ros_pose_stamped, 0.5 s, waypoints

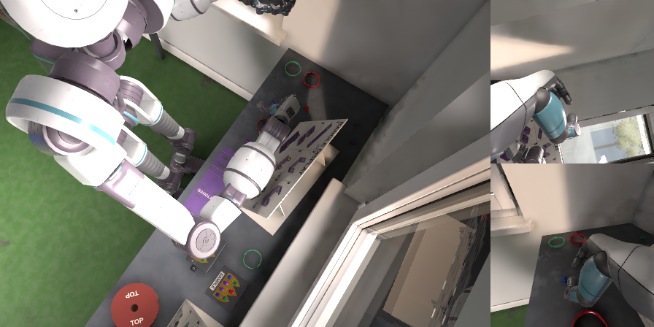R 443 266 24, -41 39 -82, 68 73 1, 12, tips 24 35 134, 26 81 136, 8 54 93. L 378 366 432, 44 -83 34, -90 -42 13, 12, tips 24 -36 133, 26 -81 135, 9 -54 93. Camera 513 -391 1420, -9 26 -96, 96 29 -1
right_pose: {position: {x: 0.4429, y: 0.2662, z: 0.0245}, orientation: {x: -0.348, y: -0.889, z: -0.111, w: 0.274}}
right_gripper: {position: 0.0123}
right_thumb: {thumb_x: 0.0240, thumb_y: 0.0351, thumb_z: 0.1337}
right_index: {index_x: 0.0264, index_y: 0.0812, index_z: 0.1359}
right_middle: {middle_x: 0.0084, middle_y: 0.0545, middle_z: 0.0929}
left_pose: {position: {x: 0.3776, y: 0.3658, z: 0.4324}, orientation: {x: 0.510, y: -0.261, z: 0.670, w: 0.472}}
left_gripper: {position: 0.0117}
left_thumb: {thumb_x: 0.0243, thumb_y: -0.0355, thumb_z: 0.1329}
left_index: {index_x: 0.0263, index_y: -0.0808, index_z: 0.1349}
left_middle: {middle_x: 0.0085, middle_y: -0.0544, middle_z: 0.0932}

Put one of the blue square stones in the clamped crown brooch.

right_pose: {position: {x: 0.4203, y: 0.2810, z: -0.0021}, orientation: {x: -0.348, y: -0.890, z: -0.111, w: 0.274}}
right_gripper: {position: 0.0128}
right_thumb: {thumb_x: 0.0241, thumb_y: 0.0351, thumb_z: 0.1338}
right_middle: {middle_x: 0.0085, middle_y: 0.0543, middle_z: 0.0926}
left_pose: {position: {x: 0.3773, y: 0.3663, z: 0.4322}, orientation: {x: 0.511, y: -0.261, z: 0.670, w: 0.471}}
left_gripper: {position: 0.0115}
left_thumb: {thumb_x: 0.0242, thumb_y: -0.0339, thumb_z: 0.1328}
left_index: {index_x: 0.0263, index_y: -0.0809, index_z: 0.1349}
left_middle: {middle_x: 0.0083, middle_y: -0.0540, middle_z: 0.0936}
